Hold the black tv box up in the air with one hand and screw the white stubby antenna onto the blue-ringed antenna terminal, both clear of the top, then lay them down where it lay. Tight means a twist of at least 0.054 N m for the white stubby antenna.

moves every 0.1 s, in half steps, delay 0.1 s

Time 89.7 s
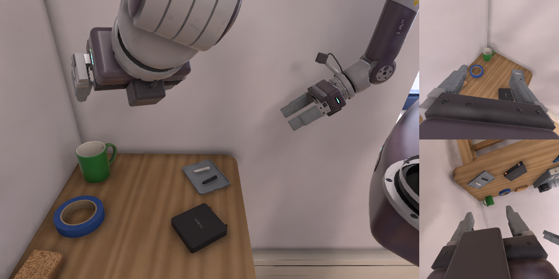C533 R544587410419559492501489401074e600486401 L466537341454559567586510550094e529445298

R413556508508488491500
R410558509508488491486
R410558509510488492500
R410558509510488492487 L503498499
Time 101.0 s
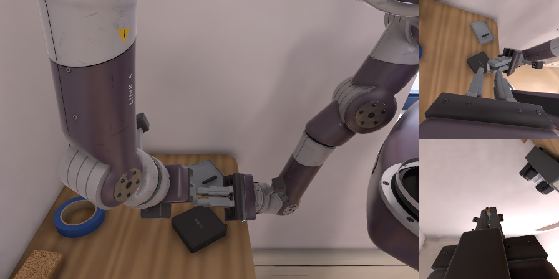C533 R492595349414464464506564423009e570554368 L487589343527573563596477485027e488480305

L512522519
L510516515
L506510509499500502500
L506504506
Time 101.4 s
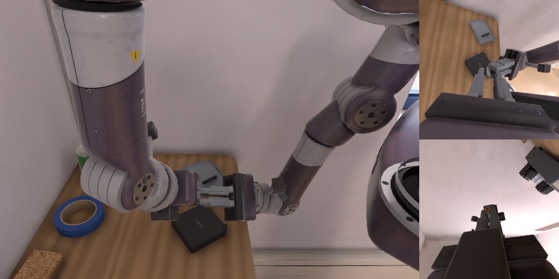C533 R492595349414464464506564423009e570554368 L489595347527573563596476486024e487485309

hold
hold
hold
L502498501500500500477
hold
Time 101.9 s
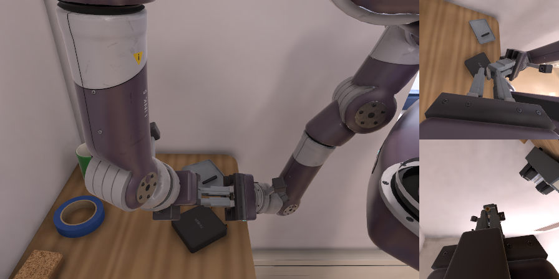C533 R492595349414464464506564423009e570554368 L489595348527573562596477486024e487485309

L502500501
hold
hold
L504498500
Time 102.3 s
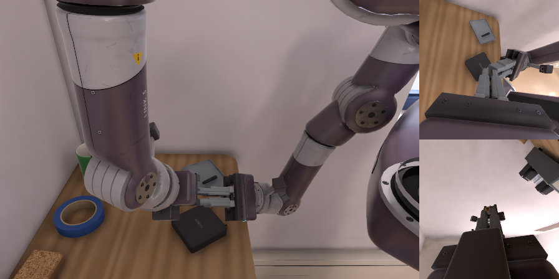C533 R492595349414464464506564423009e570553368 L489595348527573563596477486008e487485309

hold
hold
R501496498500500500519
hold
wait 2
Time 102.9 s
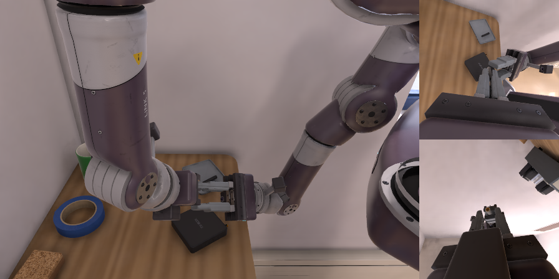C533 R491595349414465464506564423028e570553368 L489595348527573563596477486008e487485309

R510502503502500501508 L500492496
R522508511e497504510 L498482487
R527516517502502497508e492498514 L494466480496500502500
R525518520507506492500 L487446476491500504500
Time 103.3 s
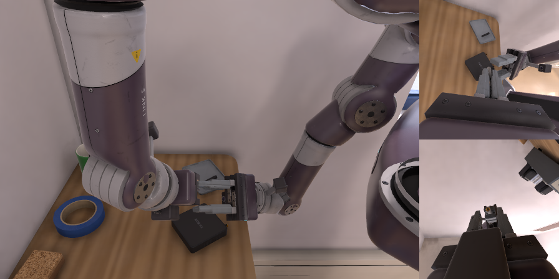C533 R493596350414464464506564424036e570553369 L489594347527573563596477486008e487484308

R515516518514510485500 L484430476485500505500
R501512514520516479500 L484420483479502508500
R491508511522518476500 L489424491478502510500
R488508512522518476500 L491440495481500508500
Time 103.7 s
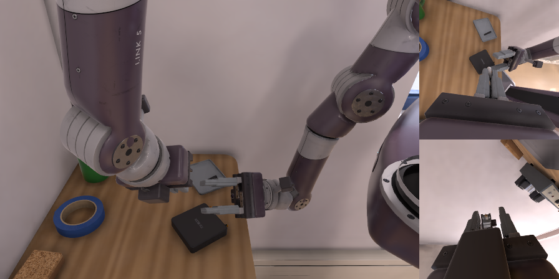C533 R495600354407479469507571430044e568545370 L485578342523582553597480489008e498465307

R488508512523518474500 L495464497483482494500
R488506512523518474500 L498484499482450473500
R488508512523518474500 L502496501481424458500
R490510513523520474500 L502498501480416455500
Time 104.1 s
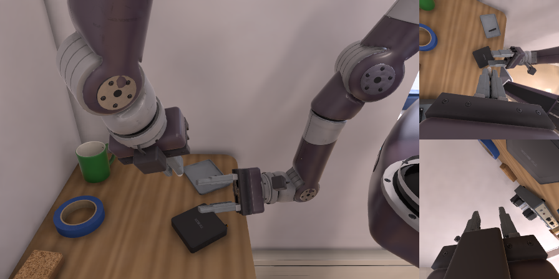C533 R492602357402501480513580441044e566534367 L484572341521586547594469514008e502461308

R493512512523520474500e501460475 L504498500478416454500e502500501
R493516512522518476500 L504498500478416454500
R493518515522518476500 L504498500478414454500
R493518515523520474500 L502498501478414454500
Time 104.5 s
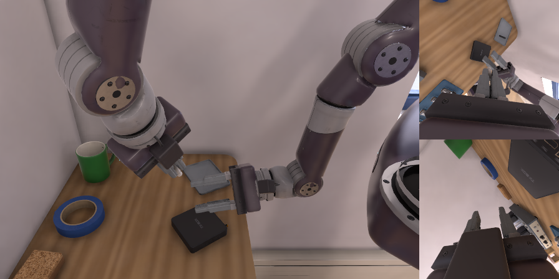C533 R490605359402520495520586452044e566527362 L484572341520586547553450568008e502461308

R492516514523520474500 L502498501480414453500
R493516512523520474500 L503498499480414453500
R494514513523520474500 L503498499482434464500
R495514516523520474500 L503498499490466482500
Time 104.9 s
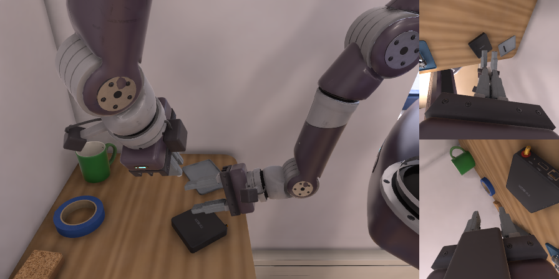C533 R488609362408537513530588463044e563522356 L484572341520586548486454588008e502461308

R495514516523518474500
R495516516523518474500
R497518512521518477500
R498526508516514482500
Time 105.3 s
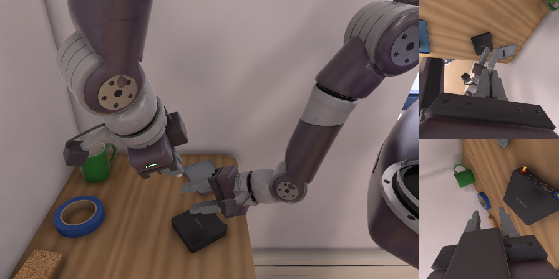C533 R486613365419550531542586472044e560521351 L484572341520586547477458588008e502461308

R501526505510510487500 L504496500501500498500
R502520504
R503512502503502499500 L502498501
hold
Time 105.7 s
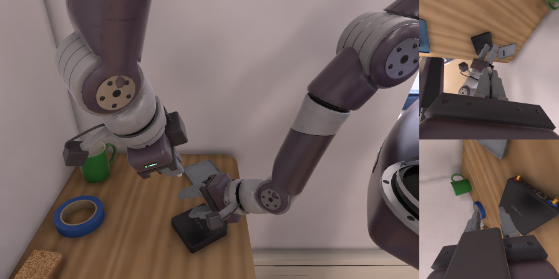C533 R486618366425553539547585475044e558524350 L484572341521586547476457587008e502461308

hold
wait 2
L504498500
R500496500
hold
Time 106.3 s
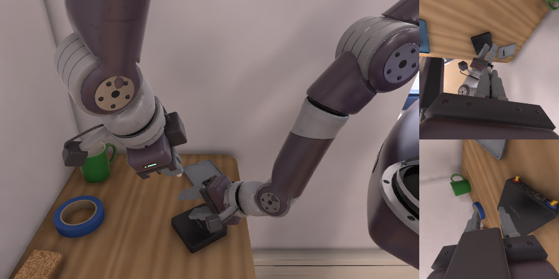C533 R486618366425553540547585476044e558525349 L484572341521586547476457587008e502461308

hold
hold
R502506501
R502514501
R502522501
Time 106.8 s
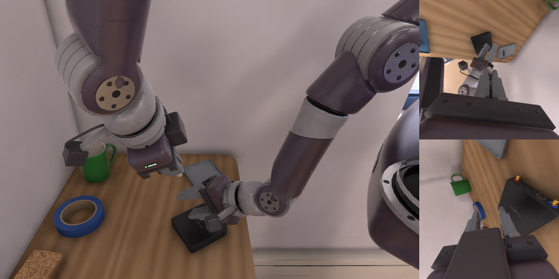C533 R485619366425553540547585476044e558527349 L484572341521586547476457587008e502461308

R503524499
R504518500500498500500
R508510502500494500500
R519506507498486499500
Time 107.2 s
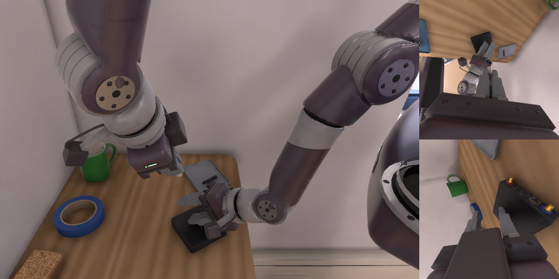C533 R485623366425552539547585476043e558530349 L484572341521586547476457587008e502461308

R532506512499478497500
R542506516501474498500
R544506517501472498500
R546506516499472497500
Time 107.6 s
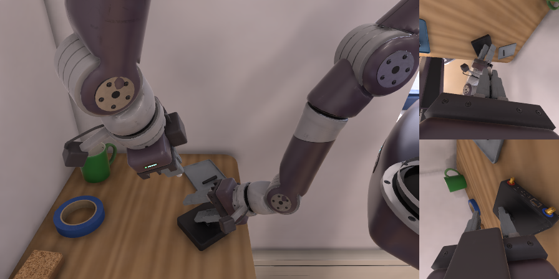C533 R490623368419552527549586483043e561528357 L484572341521586547476457587008e502461308

R547506515499472497500
R547506515499470497500
R547506515502470497500
R547506515502470497500
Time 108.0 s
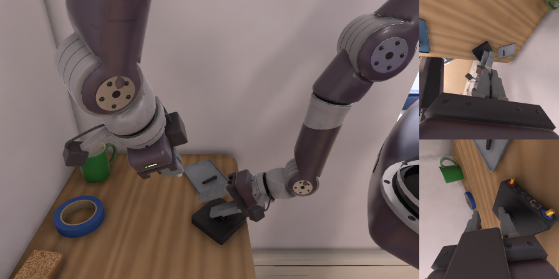C533 R498623371415552511551586492043e564526364 L484572341521586547476457587008e502461308

R547506512499472497500
R545506511499474497500
R537506508499478497500
R528506508501486498500
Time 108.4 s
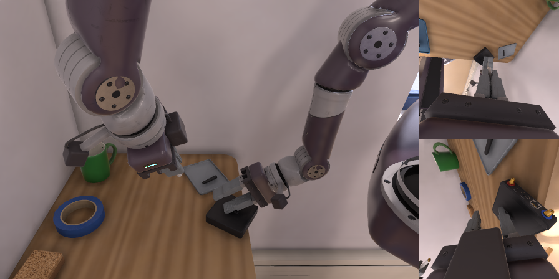C533 R506623374415552495552585503043e567525375 L484572341521586547476457587008e502461308

R519506504501492498500
hold
hold
hold
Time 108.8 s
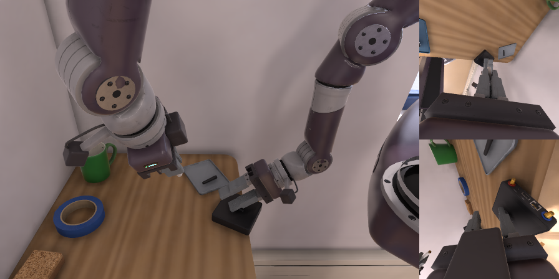C533 R508623375415552489551586506042e568526379 L484572341521586547476457587008e502461308

hold
Re481498505
Re466496510
R509504501e462498510
Re464500509
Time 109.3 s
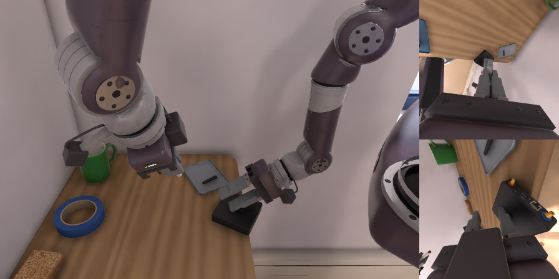C533 R508623375415552489551586506043e562525380 L484572341521586547476457587008e501461308

R509500501
R507492500
R512482500
R514470499501502503500
